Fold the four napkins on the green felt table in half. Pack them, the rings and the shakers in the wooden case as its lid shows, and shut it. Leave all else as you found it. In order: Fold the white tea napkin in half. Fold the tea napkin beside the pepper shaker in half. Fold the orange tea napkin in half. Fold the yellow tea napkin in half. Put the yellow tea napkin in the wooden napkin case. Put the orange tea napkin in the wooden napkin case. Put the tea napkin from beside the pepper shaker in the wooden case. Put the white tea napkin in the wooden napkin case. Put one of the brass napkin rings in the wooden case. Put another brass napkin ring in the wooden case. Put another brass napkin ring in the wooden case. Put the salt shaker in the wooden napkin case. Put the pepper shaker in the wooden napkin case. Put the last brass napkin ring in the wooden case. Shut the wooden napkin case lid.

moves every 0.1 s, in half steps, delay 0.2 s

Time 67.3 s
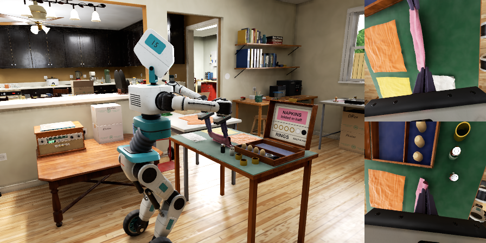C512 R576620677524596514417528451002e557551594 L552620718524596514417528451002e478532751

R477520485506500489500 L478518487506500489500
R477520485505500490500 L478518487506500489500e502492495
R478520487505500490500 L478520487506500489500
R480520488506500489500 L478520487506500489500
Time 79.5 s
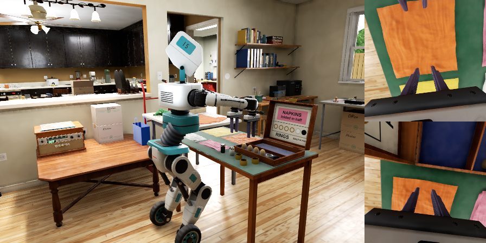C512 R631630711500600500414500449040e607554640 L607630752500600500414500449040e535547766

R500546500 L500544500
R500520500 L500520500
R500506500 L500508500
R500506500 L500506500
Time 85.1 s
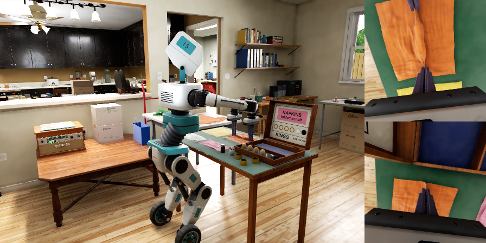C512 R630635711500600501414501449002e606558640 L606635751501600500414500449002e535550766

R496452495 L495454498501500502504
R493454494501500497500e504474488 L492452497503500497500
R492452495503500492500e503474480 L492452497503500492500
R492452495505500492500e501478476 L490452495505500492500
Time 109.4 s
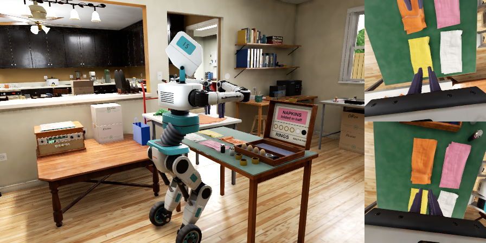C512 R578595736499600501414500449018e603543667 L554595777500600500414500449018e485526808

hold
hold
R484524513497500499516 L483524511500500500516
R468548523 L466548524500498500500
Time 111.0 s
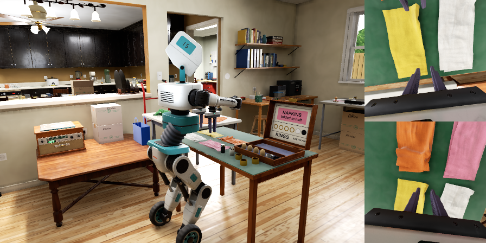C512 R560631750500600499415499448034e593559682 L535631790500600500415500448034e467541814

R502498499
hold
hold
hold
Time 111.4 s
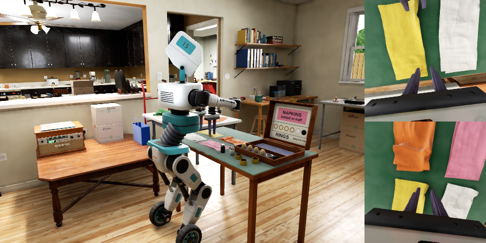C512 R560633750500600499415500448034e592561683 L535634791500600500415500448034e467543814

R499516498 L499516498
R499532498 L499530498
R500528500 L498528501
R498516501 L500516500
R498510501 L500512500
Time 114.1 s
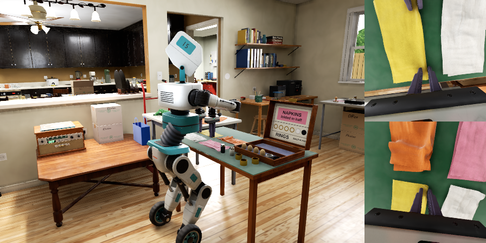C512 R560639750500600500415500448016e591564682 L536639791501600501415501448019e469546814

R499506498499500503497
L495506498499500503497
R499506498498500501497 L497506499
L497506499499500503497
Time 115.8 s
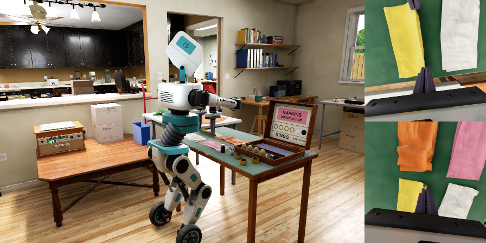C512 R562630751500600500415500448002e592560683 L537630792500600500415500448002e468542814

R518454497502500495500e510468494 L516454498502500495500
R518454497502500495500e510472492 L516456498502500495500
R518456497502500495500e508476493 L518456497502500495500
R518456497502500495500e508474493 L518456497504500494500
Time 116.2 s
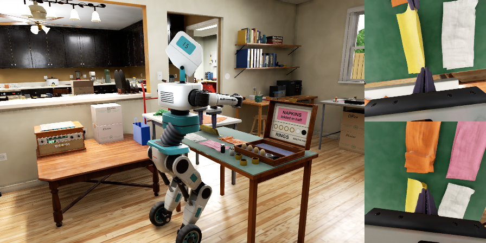C512 R565620751503600502415503448002e594554682 L540620792503600502415504448002e468537814

R518456497504500494500e508474493 L518456497504500494500
R518456497504500494500e510474487 L518456495502500495500
R518458486502500495500 L518458486502500495500
R518462474502500493500 L518464476504500494500
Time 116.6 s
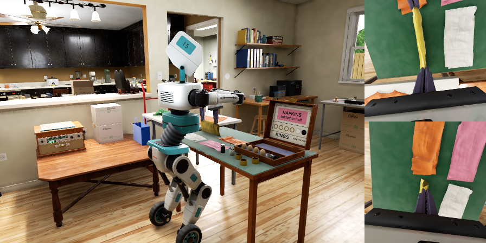C512 R569610751507600504415508448002e596548680 L544611791507600504415509448002e469534813

R518464469503500492500 L520464469506500493500
R520466469504500494500 L520464469504500494500
R520466469504500494500 L518464469503500492500
R518464469504500494500 L518466469503500492500
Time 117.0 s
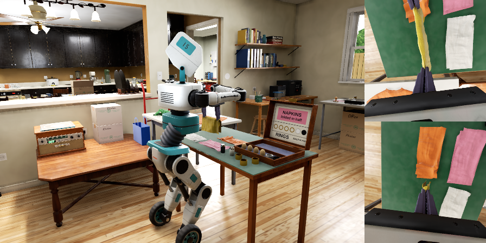C512 R573602746512599507416514448002e599543675 L548602787512599508415514448002e472530812

R518464469503500492500 L518466469504500494500
R518466469502500493500 L520464469504500494500
R518464469502500495500 L520464469504500494500
R519466471504500494500 L517466472503500492500
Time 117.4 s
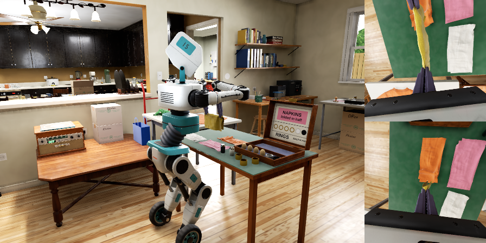C512 R577594739517598511416520449002e603540668 L553594780517598510416520449002e476526811

R512480480 L511478483
L502494495
hold
hold
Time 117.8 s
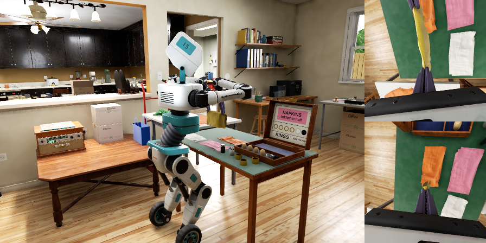C512 R581587733521597513417525449002e605536661 L556587774521597513417525450002e480523809

hold
hold
hold
hold
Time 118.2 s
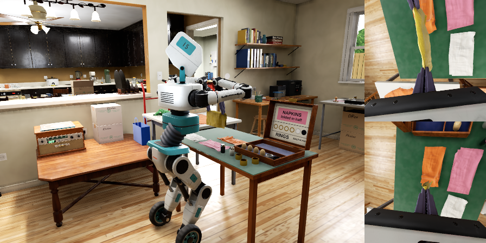C512 R581587734521597513417524449002e604536661 L556587774521597513417525449002e480523809

hold
hold
hold
hold
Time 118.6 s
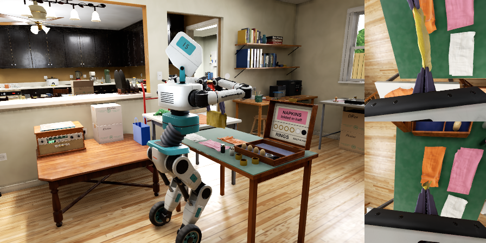C512 R581587734521597513417524449002e604536662 L556587774521597513417525449002e480523809

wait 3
B499500500
B493500500
B482500500
B470500500
B459500500
B450500500
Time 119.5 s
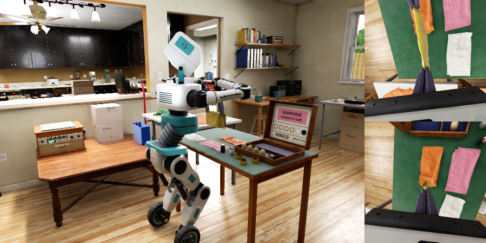C512 R577587731521597513417524449002e602536660 L552587771521597513417524449002e477523807

B443500500
B439500500
B436500500
B436500500
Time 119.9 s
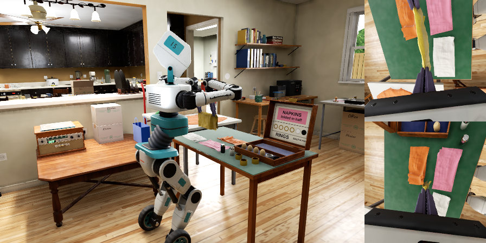C512 R558587718521597513417524449002e584537647 L533587758521597513417525449002e460523795

B438500500
B443500500
B450500500
B458500500
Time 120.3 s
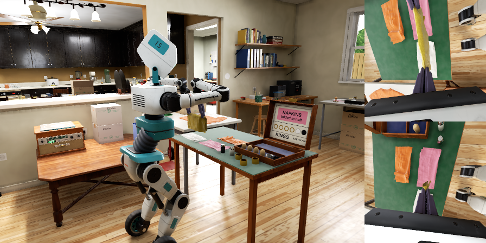C512 R535587701521597513417525449002e561536631 L510587742522597513417525449002e437523778

B468500500
B479500500
B490500500
B498500497
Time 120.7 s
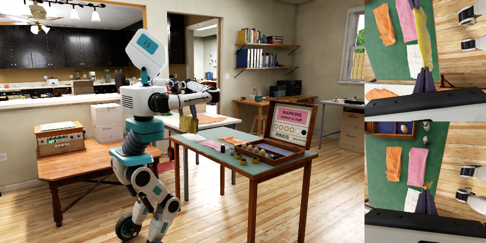C512 R521587691521597513417525449002e546536620 L496587732522597513417525450002e421523767

B501500490
B501500482
B500500474
L501500497 B499500467
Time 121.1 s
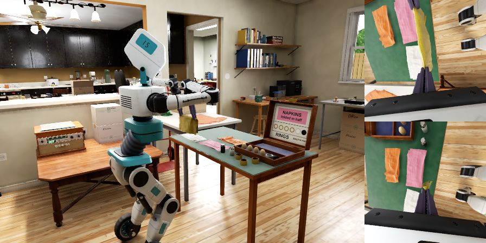C512 R521587689521597512416524451002e544536617 L497587730522597512416525451002e421523766

B499500459
R501500497 B500500452
B500500446
L502500499 B500500441
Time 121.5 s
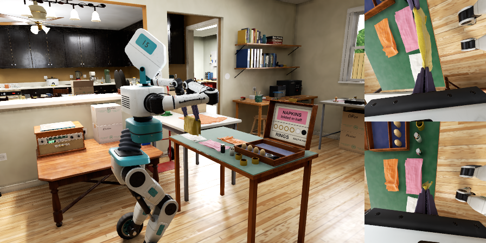C512 R526587678522597510411524461002e541536606 L507587721523597510412525461002e434523766

B500500435
B500500430
B500500426
B500500424
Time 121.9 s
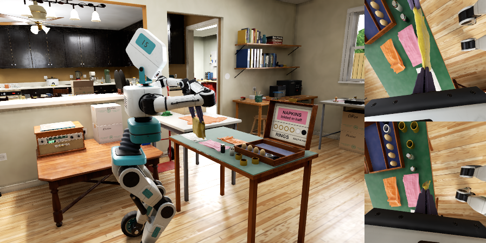C512 R532587658524597506406524478002e533537585 L522587704524597505406525478002e457523762

B500500421
B500500419
R499500498 B500500418
B500500419
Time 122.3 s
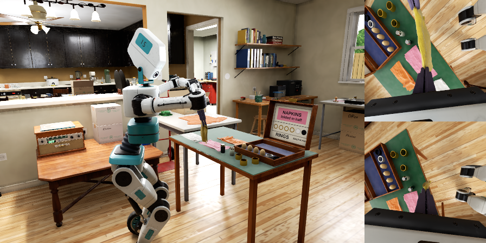C512 R534587632524597500403524501002e518537561 L535587680525597500403525501002e486523751

B500500419
B500500420
B500500423
B500500426
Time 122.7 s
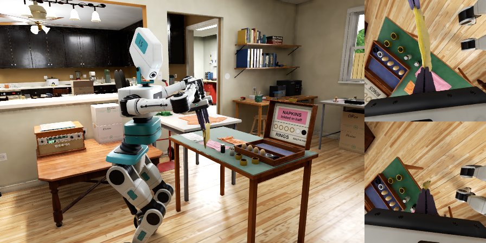C512 R529587605524597494406524525002e496537540 L542587651524597493406525525002e512523732

B500500430
B500500434
B500500440
B500500445
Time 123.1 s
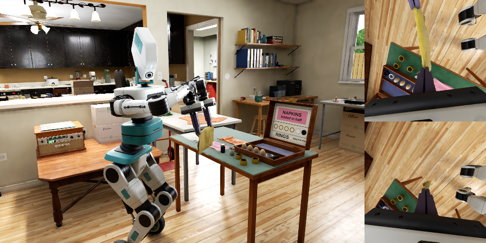C512 R520587583522597489414524545002e472537527 L542587624522597488414525545002e531523710

R501500502 B500500452
B500500458
L501500502 B500500466
B500500473
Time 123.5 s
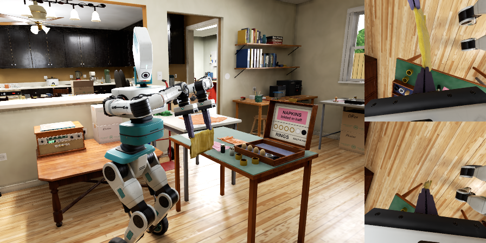C512 R510587568520597485423524559002e453537520 L538587606520597485423525558002e542523691

B500500481
B500500489
R503500501 L501500502
B503500506
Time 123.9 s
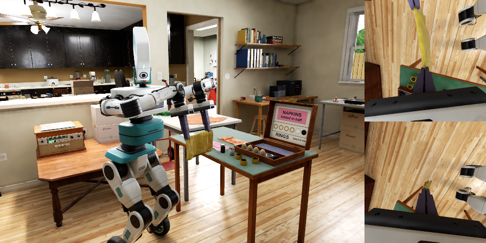C512 R504587562519597484427524564002e443537518 L536587597519597483427525564002e547523681

B508500516
B513500526
L503500501 B518500535
B522501543
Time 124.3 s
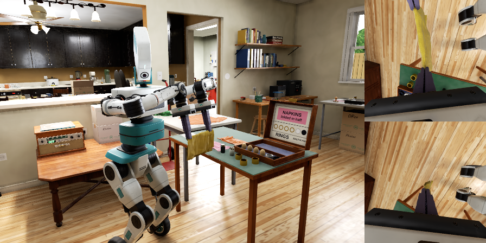C512 R508587563519597484426525562002e446537518 L539587600519597484426525562002e547523682

R501500502 B526501551
B529502558
L501502502e500494500 B532502564
Le499492498 B535502570
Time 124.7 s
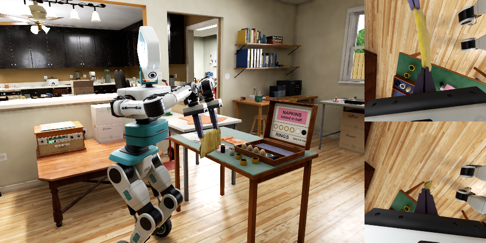C512 R526587570521597487418525551002e469537516 L551587610521597487418525551002e548523692

L501500502 B537502574
B538503577
R503498501 B539503579
R501498502 B540503580
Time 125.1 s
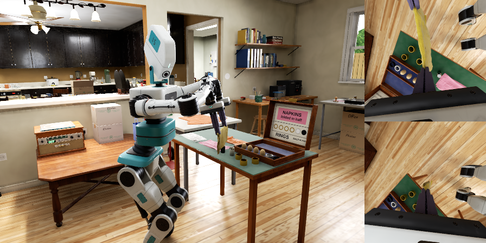C512 R552587585523597492408524532002e506536520 L567587630523597492409525532002e546522709

B540503579
B539503577
B537503574
B534503570
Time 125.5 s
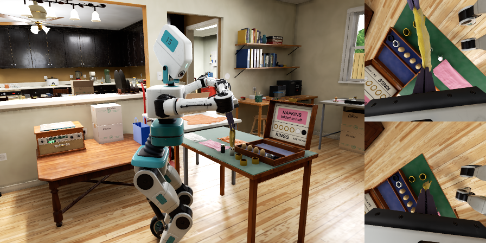C512 R576587609524597498403524509002e547536534 L580587656525597497404525509002e540522727

B532502565
B529501559
B526501551
R499500498 B522501543
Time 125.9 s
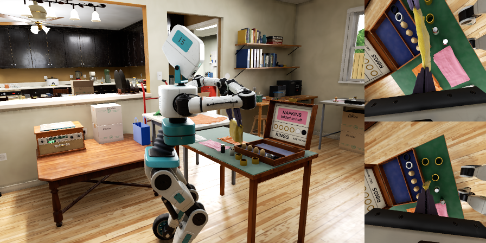C512 R591587633524597503404524488002e580536555 L585587680525597503404525488002e531522742

B517501535
L501500497 B513500526
B508500517
R501500497 L501500497
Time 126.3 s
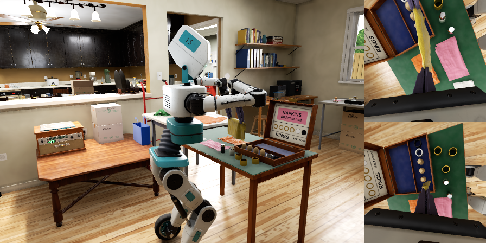C512 R598587649524597506406524476002e598536572 L586587695524597506406525476002e524522750

hold
R499498498
hold
hold
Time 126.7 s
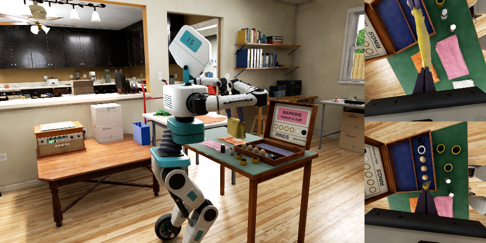C512 R599587651524597506406525475002e601536575 L586587697524597506407525475002e523522751

hold
hold
hold
hold
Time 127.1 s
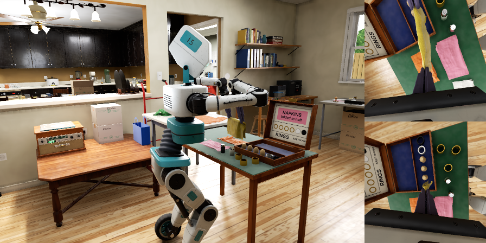C512 R599587651524597507406524475002e601536575 L586587697524597506407525475002e523522751

hold
hold
hold
hold
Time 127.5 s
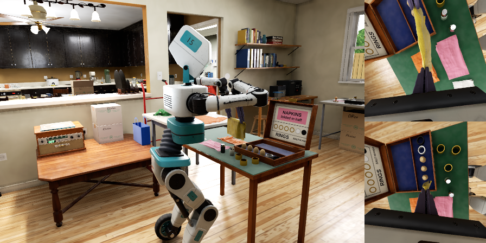C512 R599587651524597507406524475002e601536575 L586587697524597506407525475002e523522751

hold
hold
R528502494501496497500 L522502491501496497500
R556502485502494495500 L547502482502494495500
R567504480502494495500 L557502476504492494500
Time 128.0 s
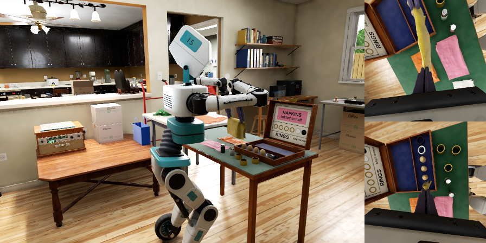C512 R599587651524597507407525474002e601536575 L587587697524597506407525474002e523522751

R566504483502492495500 L555502476502492493500
R565502485503492492500 L554502479502494493500
R564502484503492492500 L554502479502494493500
R564502484502492493500 L554502479503492492500
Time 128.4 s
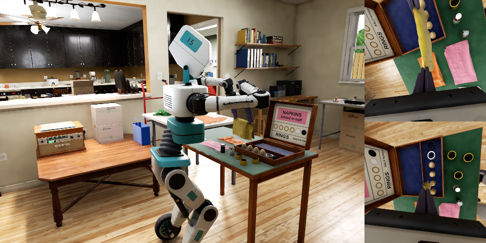C512 R614588647527596510409529470002e601538568 L599588692528596510409529470002e532521745

R566502483502494493500 L554502479503492492500
R564502484504494494500 L554502479503492492500
R564502484504492494500 L554502479502492493500
R566502483503492492500 L554502479502494493500
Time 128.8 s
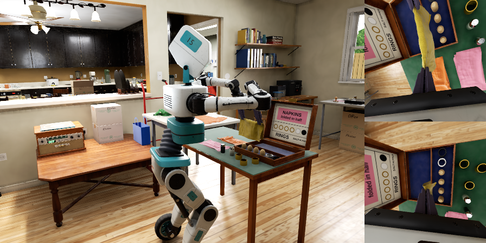C512 R628588644531594513412534465002e601539562 L611588687532594514413534465002e540521737

R565502485503492492500 L554502479502494493500
R564502484503494492500e498496488 L554502479503492492500
R564502484502494493500e497500486 L554502479503492492500
R564500484502492493500e499506492 L552502480502494493500
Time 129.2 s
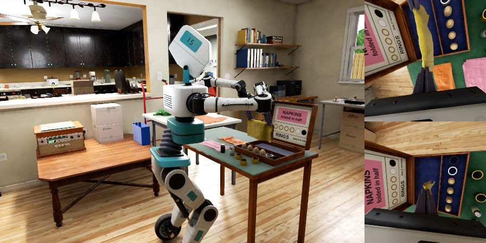C512 R643589640535592518416539461002e600541557 L623589683535592517416539461002e548522728

R564502484504492494500 L554500479502494493500
R564504484503494492500 L554502479503492492500
R564502484503494492500 L553504477503492492500
R565500485503492492500 L554500479503494492500
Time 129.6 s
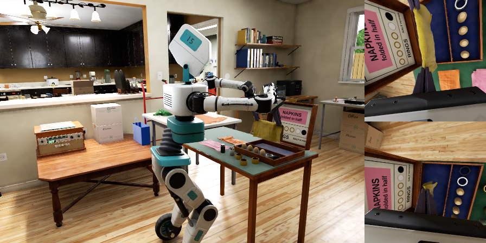C512 R657589636537590521420543457002e600542556 L635589678538590521421543457002e554523717

R561502487502492495500 L551502482502494493500
R546510497500496496500 L541510495
R531516509 L531516507
R525520516 L525518514
